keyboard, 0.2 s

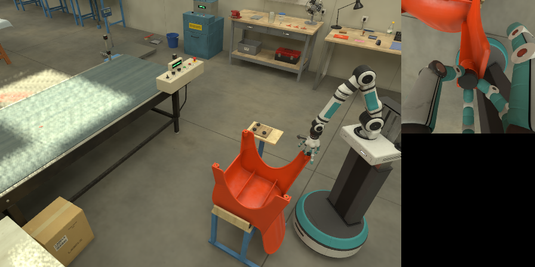R 783 1352 1475, 0 100 0, 98 0 19, 28, tips 0 -22 147, 89 -29 145, 14 18 146, -13 18 146, -98 -32 141. Base. Camera 1840, 0 62 78, 100 0 0

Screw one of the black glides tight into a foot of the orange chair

> s1 e1 x15
